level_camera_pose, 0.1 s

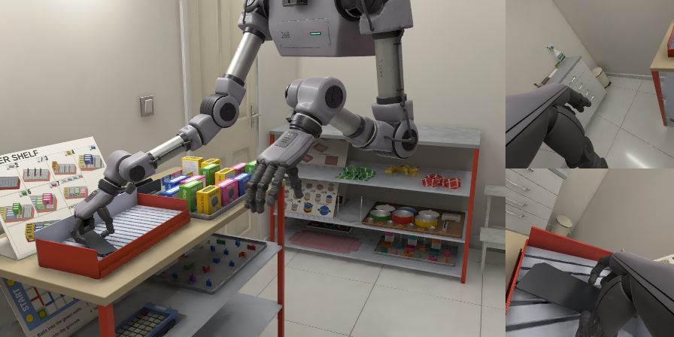R -445 506 1220, 0 100 0, -84 0 -54, 27, tips 15 17 109, 23 75 110, 5 44 65, -12 42 58, -27 39 53. L 42 289 899, 0 100 0, 82 0 57, 96, tips 15 12 123, 26 -105 124, 5 -106 125, -16 -106 122, -40 -102 103. Base. Camera 558, 0 25 97, 100 1 0
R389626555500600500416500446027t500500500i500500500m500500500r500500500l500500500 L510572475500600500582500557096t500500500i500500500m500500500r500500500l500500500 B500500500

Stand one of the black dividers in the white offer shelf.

R389624555500600500416500446012t500506499i500495499m500500499r500501498l500500499 L511572475
